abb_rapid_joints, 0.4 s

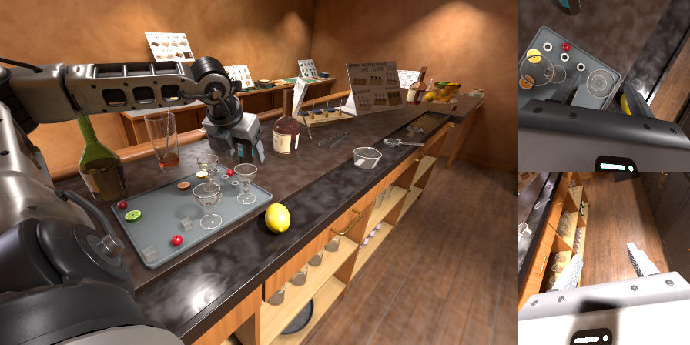R joints 113 64 -91 119 63 -64 -125, 530 -232 247, 84 12 -53, 14 -99 0, 76. L joints 21 105 -15 115 -94 68 45, 416 467 141, 47 17 -87, 35 -94 0, 74. Torso joints 483. Base. Head 48 30. Camera 101 67 381, 58 64 -50, 74 -67 0
T_ROB_R: MoveAbsJ [112.5,64.2,-91.1,119.4,62.7,-64.2,-124.6], vmax, fine, tool0;
T_ROB_R: g_MoveTo 76.4;
T_ROB_L: MoveAbsJ [21.4,105.5,-14.7,114.7,-94.4,68.0,44.6], vmax, fine, tool0;
T_ROB_L: g_MoveTo 74.1;
Set_torso [483.3];
Set_base [0.0,0.0,0.0];
Set_head [47.9,29.9];

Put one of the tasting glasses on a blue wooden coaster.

T_ROB_R: MoveAbsJ [112.5,64.1,-91.1,119.4,62.7,-64.2,-124.6], vmax, fine, tool0;
T_ROB_L: MoveAbsJ [21.2,105.0,-15.9,114.7,-95.4,67.1,44.9], vmax, fine, tool0;
Set_head [47.8,30.0];
